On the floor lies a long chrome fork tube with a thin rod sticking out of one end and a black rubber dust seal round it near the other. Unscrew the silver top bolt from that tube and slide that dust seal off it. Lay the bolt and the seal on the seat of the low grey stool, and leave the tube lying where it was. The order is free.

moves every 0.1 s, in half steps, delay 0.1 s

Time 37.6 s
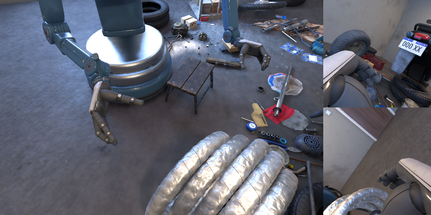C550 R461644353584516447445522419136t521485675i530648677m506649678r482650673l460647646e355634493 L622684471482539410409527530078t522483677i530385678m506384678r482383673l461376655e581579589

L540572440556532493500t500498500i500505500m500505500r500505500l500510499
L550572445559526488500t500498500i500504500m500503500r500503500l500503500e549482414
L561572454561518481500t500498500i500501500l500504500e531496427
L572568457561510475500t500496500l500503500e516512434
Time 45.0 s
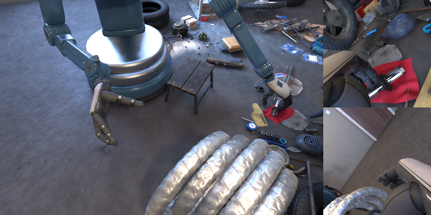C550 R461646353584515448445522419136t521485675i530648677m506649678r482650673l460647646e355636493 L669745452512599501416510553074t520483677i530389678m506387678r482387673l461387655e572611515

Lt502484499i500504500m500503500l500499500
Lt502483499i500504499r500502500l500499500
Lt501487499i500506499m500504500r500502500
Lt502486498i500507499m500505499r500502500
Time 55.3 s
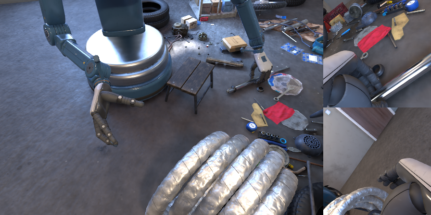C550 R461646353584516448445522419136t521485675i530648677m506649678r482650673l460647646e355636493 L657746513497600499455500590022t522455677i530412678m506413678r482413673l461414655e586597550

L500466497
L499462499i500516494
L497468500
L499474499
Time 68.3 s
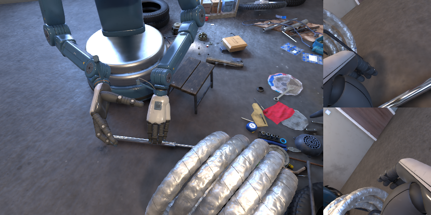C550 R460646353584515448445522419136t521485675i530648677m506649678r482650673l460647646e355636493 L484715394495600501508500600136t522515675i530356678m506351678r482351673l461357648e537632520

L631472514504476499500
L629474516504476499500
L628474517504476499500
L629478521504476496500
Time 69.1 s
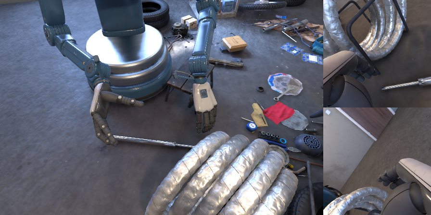C550 R461646353584515448445522419136t521485675i530648677m506649678r482650673l460647646e355636493 L538707403494600504474495596136t522515675i530356678m506351678r482351673l461357648e559622536

L624494542503476497500
L622496544503476497500
L624498545504476496500e532472527
L624500545504476496500
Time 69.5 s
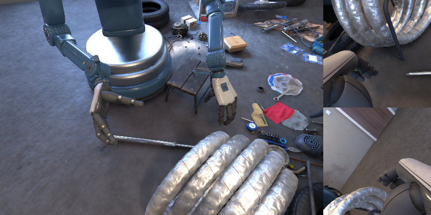C550 R461646353584515448445522419136t521485675i530648677m506649678r482650673l460647646e355636493 L564706412493600505457493590136t522515675i530356678m506351678r482351673l461357648e566617544

L621502548503478497500
L617506553503478497500
L614510559503476497500
L610514566503476497500
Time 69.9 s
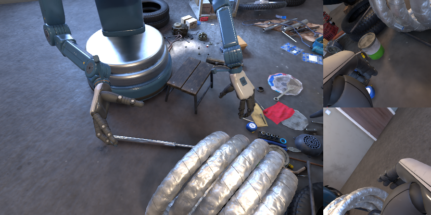C550 R461646353584515448445522419136t521485675i530648677m506649678r482650673l460647646e355636493 L589708423493600506442491581136t522515675i530356678m506351678r482351673l461357648e572611550

L605518570503476497500e514482525
L605522572504476496500
L605522575504476496500
L602524578503476497500
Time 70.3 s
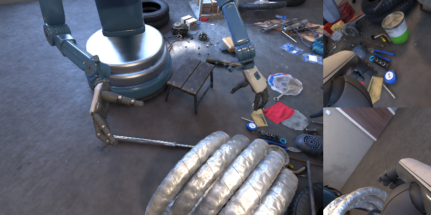C550 R461646353584515448445522419136t521485675i530648677m506649678r482650673l460647646e355636493 L612712438492599507429489569136t522515675i530356678m506351678r482351673l461356648e575606556

L602526578503476497500
L602528575504476496500
L601530574504476496500
L598534576503476497500e505498490
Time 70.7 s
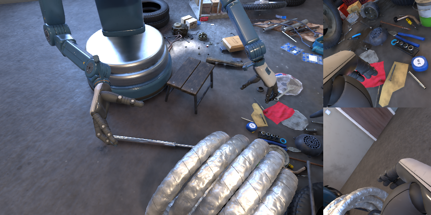C550 R461646353584516448445522419136t521485675i530648677m506649678r482650673l460647646e355636493 L633719454491599508418488556136t522515675i530356678m506351678r482351673l461356648e576604559

L596540578503476497500e504502483
L591540575504478496500e500508473
L577538565503480495500e497512470
L562530552503482495500
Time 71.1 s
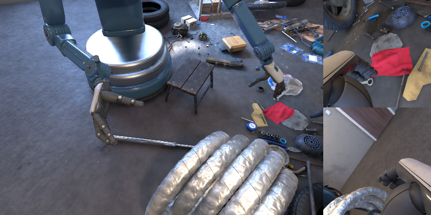C550 R461646353584516448445522419136t521485675i530648677m506649678r482650673l460647646e355637493 L653727470489599509410486541136t522515675i530356678m506351678r482351673l461356648e578604556

L546522539502488496500
L530514524502492496500
L512506513
hold
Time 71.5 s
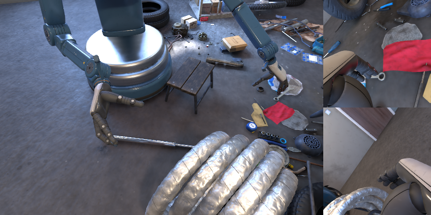C550 R461646353584516448445522419136t521485675i530648677m506649678r482650673l460647646e355636493 L662732478489599509406487533136t522515675i530356678m506351678r482351673l461356648e578605551

hold
hold
hold
hold
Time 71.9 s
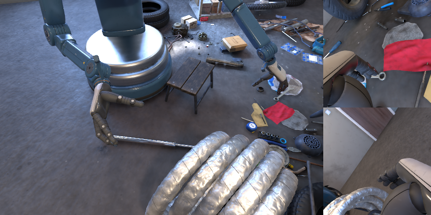C550 R461646353584515448445522419136t521485675i530648677m506649678r482650673l460647646e355636493 L662732478490599509406488533136t522515675i530356678m506351678r482351673l461356648e578605551

L500496497
hold
L500496497
hold
hold
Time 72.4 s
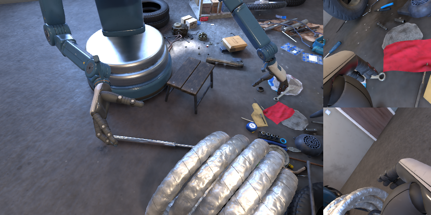C550 R461646353584515448445522419136t521485675i530648677m506649678r482650673l460647646e355636493 L662732477490599509406488533136t522515675i530356678m506351678r482351673l461356648e578605551

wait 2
Li499495498m500510500r500502500
Li496495498m500537493r500528500l500506503
Li494496498m501571466r501573480l504550505
Li494496498m503572436r503586438l509583478
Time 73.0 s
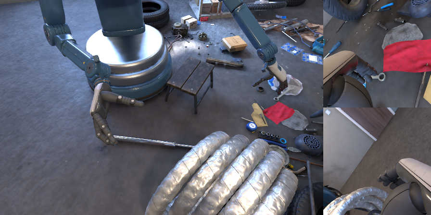C550 R461646353584515448445522419136t521485675i530648677m506649678r482650673l460647646e355636493 L662732477490599509406488533128t522515675i527355678m506378674r482370674l461362650e578605550

Lm503543444r503556426l509574440
Lm502514469r502518450l505535438
Lm501503490r501501484l501504462
Lm500501493r501500497l501499490
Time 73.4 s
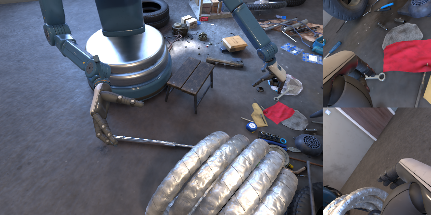C550 R461646353584515448445522419136t521485675i530648677m506649678r482650673l460647646e355636493 L662732477490599509406488533098t522516675i522356678m509438612r485443599l470446594e578605551

Li499496499r500500497l501500497
Lm500500497r500500497l500500497
Lr500500497l500499496
Lr500500498l500500498
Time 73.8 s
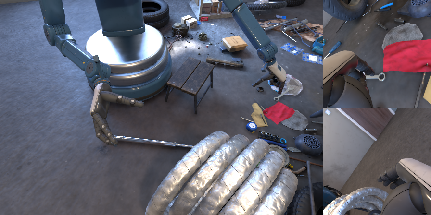C550 R461646353584515448445522419136t521485675i530648677m506649678r482650673l460647646e355636493 L662732477490599509406488533099t522515675i521352676m509438606r486444596l470445586e578605550

Lr500499498l500500499
hold
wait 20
L500518494
L501538489
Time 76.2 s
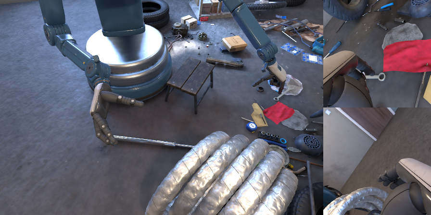C550 R461646353584515448445522419136t521485675i530648677m506649678r482650673l460647646e355636493 L663733477490599509406488533099t522515675i521352676m509438606r486443594l470445585e578605550

L498548489
L499542493
L500532497
L500522503
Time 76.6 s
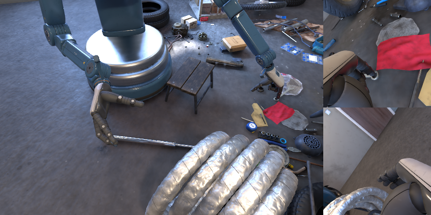C550 R461646353584516448445522419136t521485675i530648677m506649678r482650673l460647646e355636493 L662743475489599509407487533099t522515675i521352676m509438606r486443594l470445585e576609540

L497510511
L490508525
L488506540
L487504555
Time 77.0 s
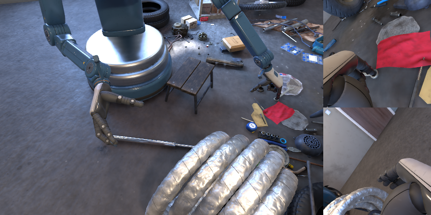C550 R460646353584515448445522419136t521485675i530648677m506649678r482650673l460647646e355636493 L662744477492599508406490534101t522515675i522348675m509438606r486443594l470445585e574610539

L485504559i499505502
L485504559i499506502
L484504557
L483504559i499506502
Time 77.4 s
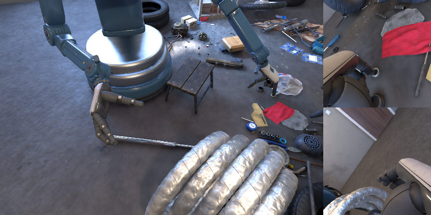C550 R461646353584515448445522419136t521485675i530648677m506649678r482650673l460647646e355636493 L660744488493599508406490534100t522515675i522351676m509438606r486443594l470445585e573610549

L483504559
L484504560
L484504557
L483504556
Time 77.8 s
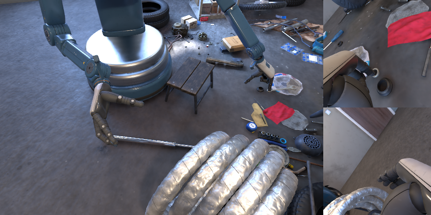C550 R461646353584515448445522419136t521485675i530648677m506649678r482650673l460647646e355636493 L658744499493599508406490534099t522515675i521352676m509438606r486443594l470445585e572608560

L476504554
L469504549
L468504542i500503501e494488535
L470502535
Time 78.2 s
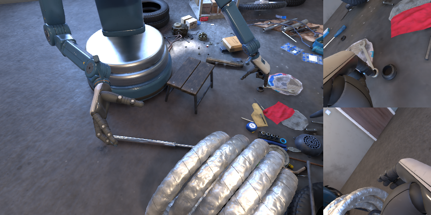C550 R461646353584515448445522419136t521485675i530648677m506649678r482650673l460647646e355636493 L653744509492599508406490534099t522515675i521352676m509438606r486443594l470445585e569607569

L473502527i500502501
L479502519
L488502511
hold
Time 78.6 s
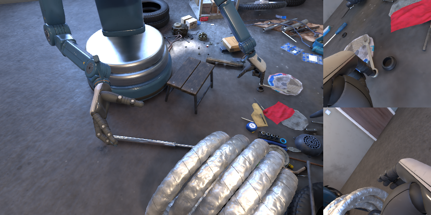C550 R461646353584515448445522419136t521485675i530648677m506649678r482650673l460647646e355636493 L649744513492599508406490533099t522515675i521353677m509438606r486443594l470445585e567606575

hold
hold
Li500501500
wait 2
Li500499500
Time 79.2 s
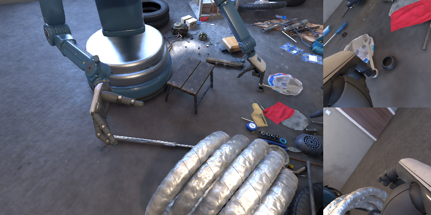C550 R461646353584515448445522419136t521485675i530648677m506649678r482650673l460647646e355636493 L649744513492599509406490533098t522515675i521354677m509438606r486443594l470445585e567606576

Li500498499
Li500497499
hold
Li500497499
Li500497499
Li500497499
hold
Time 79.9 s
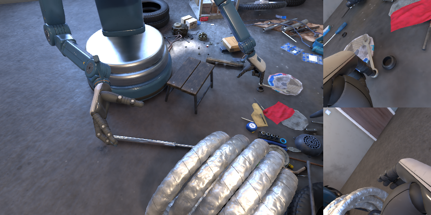C550 R461646353584515448445522419136t521485675i530648677m506649678r482650673l460647646e355636493 L649744514492599509406490533099t522515675i521352676m509438606r486443594l470445585e567606576

hold
Li500498499
Lt499497501
L493502507t499491501i500503501
L482502510t500488501i500506501
L468502518t500488500i500505501
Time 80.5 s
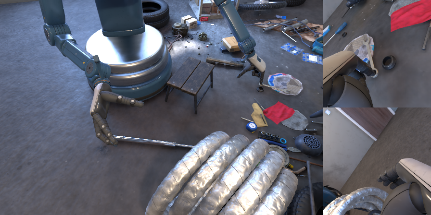C550 R461646353584515448445522419136t521485675i530648677m506649678r482650673l460647646e355636493 L649745514492599509406490533095t521512676i521352676m509438606r486443594l470445585e566606576

L455504524t500489500i500501500
L446504530t500490500
L444504531t500489500
L444504531t500489500
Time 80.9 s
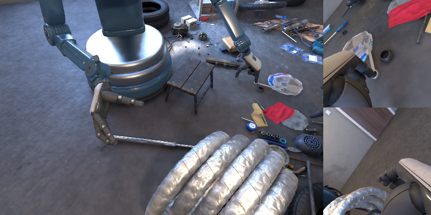C550 R461646353584515448445522419136t521485675i530648677m506649678r482650673l460647646e355636493 L641744518492599509406490533078t521496676i521357678m509438606r486443594l470445585e561606583

L446504530t500489500
L446504530t500490499
L446504530t500490494
L456502526t500491489
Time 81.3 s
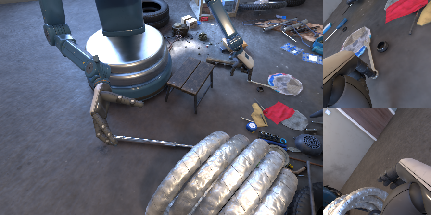C550 R460646353584515448445522419136t521485675i530648677m506649678r482650673l460647646e355636493 L631744523492599509406490533064t521483676i521356678m509438606r486443594l470445585e552607591

L472496517t500493487
L485476508
L494450503t501496491e520462531
L506444497497492500500t502494492
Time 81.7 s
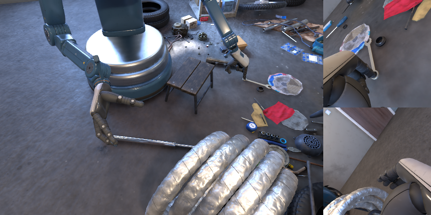C550 R461646353584515448445522419136t521485675i530648677m506649678r482650673l460647646e355636493 L625743527491599509406489533052t522472663i521359679m509438606r486443594l470445585e548605597

L517460492492480497500t502491494
L528482489488470495500t502490497
L535496485485462492500t501494499i500499500m500500499
L538504485485458489500t501492497i501509502m500500496r500500497l501499497
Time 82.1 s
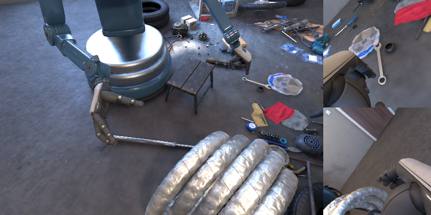C550 R460646353584515448445522419136t521485675i530648677m506649678r482650673l460647646e355636493 L628735525493600503403492521043t524463655i521360679m509438606r486443594l470445585e544605599

L536508484484456488500t500498500i500498499m500500499r500500499l501500500
L536508484484456488500i500500499m500500501r500500501e440566433
L535508485485454486500i500500498l500500502e443564425
L536508484484454485500i500507499r500500501e448560415
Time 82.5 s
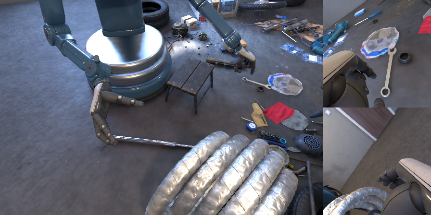C550 R461646353584516448445522419136t521485675i530648677m506649678r482650673l460647646e355636493 L636736521500599489400499491037t525458654i521362679m509438604r486443593l470445584e533618588

L535508482484454485500t500501500i500510500e453556408
L535508482485456486500t500502500i500510500
L534508481485456486500i500510500
L535508482485454486500t500501500i500510500
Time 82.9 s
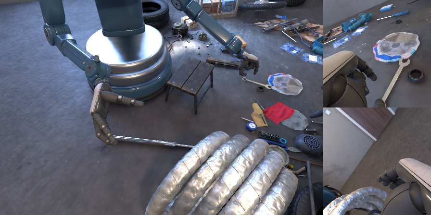C550 R461646353584516448445522419136t521485675i530648677m506649678r482650673l460647646e355636493 L645738517513597479409503460033t525459655i522373678m509438605r486443594l470444585e525629572

L534510481485454486500i500511500
L534508481487454488500i500511494
L532510479487454488500t498511506i500511488
L531506480488456487500i501510483e519508408
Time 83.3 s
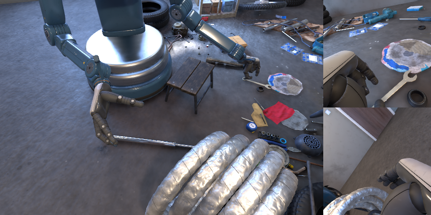C550 R461646353584516448445522419136t521485675i530648677m506649678r482650673l460647646e355636493 L653740513528592474426503432026t525460655i522387677m509438605r486443594l470444585e523635551

L527506482489462488500i502509485
L522502486492470491500i502509491
L516502488495478494500i501509496
L509500495497486497500t500496499i500502498r500500499l500500499
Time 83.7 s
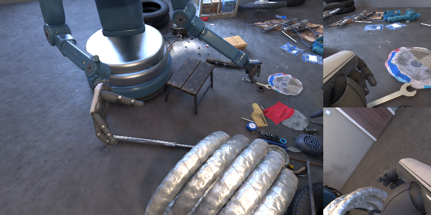C550 R461646353584516448445522419136t521485675i530648677m506649678r482650673l460647646e355637493 L659742509541588475447501415030t523471661i524401657m509438605r486443594l470444585e527636535

L503498497499494499500t501487491i501506496m500500496r500500496l500500497
Lt501497494i500503500m500500501r500500499l501500500
L500496500t501498496m500500501r500500501l501500501
Lt501499500i500501502
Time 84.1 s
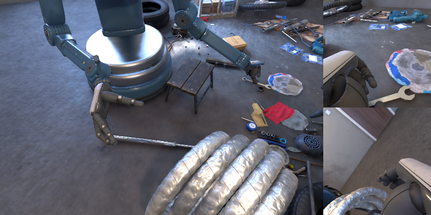C550 R461646353584515448445522419136t521485675i530648677m506649678r482650673l460647646e355636493 L661742509544587476452500412018t523462654i525408654m509438603r486443592l470444583e528635532

Lt501495501
Lt501495500
L503498503t501496499i501505498m500500499r500500499l500500499
Lt501491497i502510496m500500496r500500496l500500496
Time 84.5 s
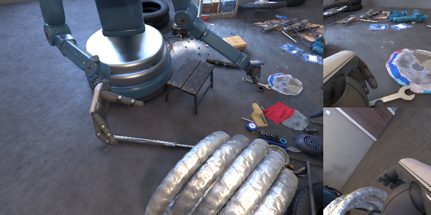C550 R461646353584515448445522419136t521485675i530648677m506649678r482650673l460647646e355636493 L661742509544587476452500412016t524460655i525408656m509438605r486443594l470444585e529635532

L501496501t500499500i500499500m500500501r499500500l500500501
Lm500500502r500500502l500500502
hold
L501500501
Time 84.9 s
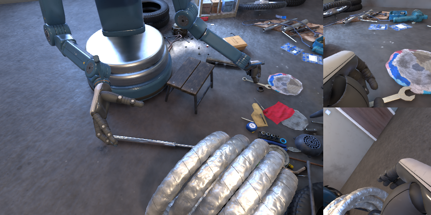C550 R461646353584515448445522419136t521485675i530648677m506649678r482650673l460647646e355636493 L661742509544587476452500412011t525457654i525410655m509438605r486443593l470445584e529635532

L506512500500502500500
L510526499500504500500
L511536498500506500500
L507536499
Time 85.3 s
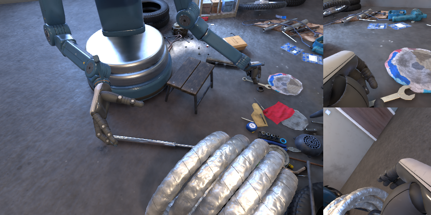C550 R461646353584515448445522419136t521485675i530648677m506649678r482650673l460647646e355636493 L662745509544587476451500413014t524458654i525408656m509438605r486443594l469444585e532634531

L504526502500502500500
L500518500
L500510500
L500506500
